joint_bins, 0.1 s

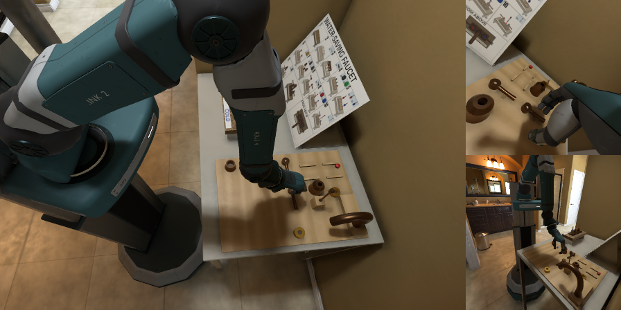R joints -15 52 122 -31 0, 517 141 87, 0 0 -100, 97 26 0, 42, tips 15 18 125, 24 75 126, 7 75 125. Torso joints 818. Base. Camera 408 -140 772, -10 46 -88, 97 26 2

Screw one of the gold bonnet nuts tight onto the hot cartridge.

136 133 119 131 127 112 128 128 128 128 128 128 128 128 128 128 128 128 128
